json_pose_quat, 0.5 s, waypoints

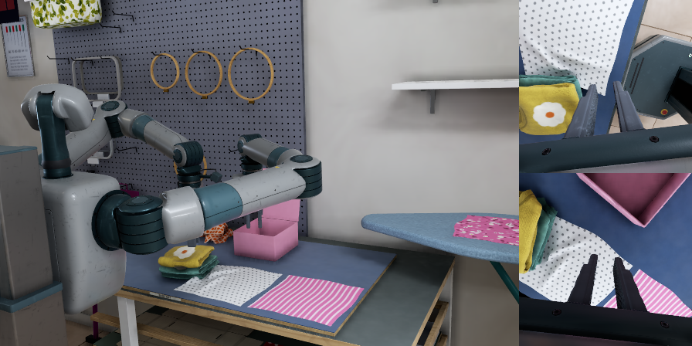R 648 -176 169, 0 0 -100, 49 -87 -1, 26. L 416 -104 175, 0 1 -100, -93 -37 0, 26. Base. Camera -725 -1002 657, 85 49 -20, 50 -87 -4
{"right": {"position": [0.648, -0.176, 0.169], "rotation": [0.003, -0.967, -0.254, 0.000], "gripper": 0.026}, "left": {"position": [0.416, -0.104, 0.175], "rotation": [0.003, -0.828, 0.560, 0.002], "gripper": 0.026}, "base": [0.000, 0.000, 0.000]}

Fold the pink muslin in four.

{"right": {"position": [0.632, -0.164, 0.161], "rotation": [0.001, -0.994, -0.113, 0.002]}, "left": {"position": [0.407, -0.123, 0.163], "rotation": [0.004, -0.964, 0.265, 0.001]}}
